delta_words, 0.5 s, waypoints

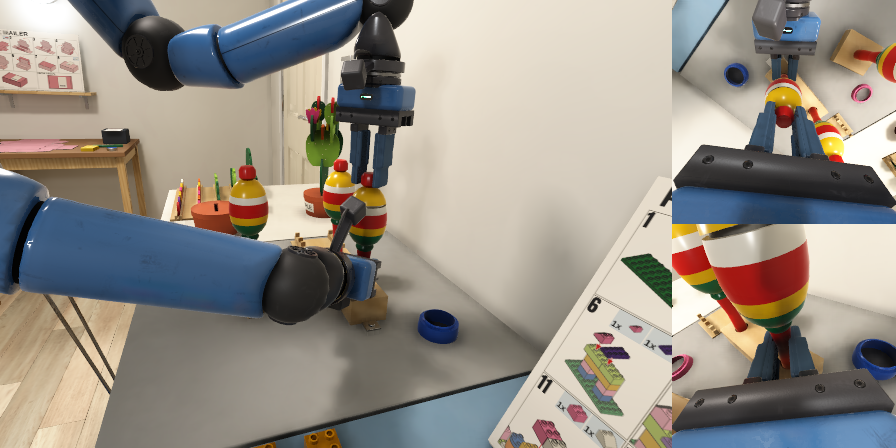R 53 260 528, 40 32 86, 90 0 -43, 18. L 53 116 525, -1 100 0, -83 0 56, 24. Base. Camera 339, 1 34 94, 100 -4 0

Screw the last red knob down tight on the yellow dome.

R left 1 up 1 ccw 1 close 18 L right 0 cw 68 close 24
